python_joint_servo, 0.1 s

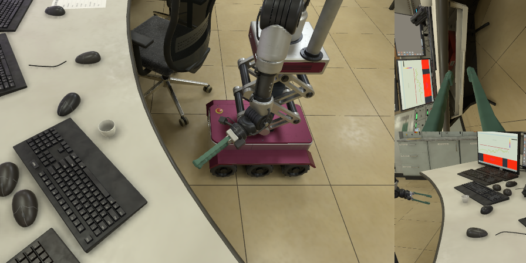R joints -65 70 4 102 -141 63 67, 411 568 68, 78 48 -40, -21 -40 -89, 36. Torso joints 128. Camera 454 1045 845, -4 -62 -78, -100 2 4
arm.servo_j([-1.139, 1.222, 0.075, 1.780, -2.460, 1.104, 1.169])
arm.gripper.move(0.036)
torso.move(0.128)

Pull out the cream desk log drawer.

arm.servo_j([-1.112, 1.336, 0.112, 1.631, -2.555, 1.108, 1.262])
arm.gripper.move(0.030)
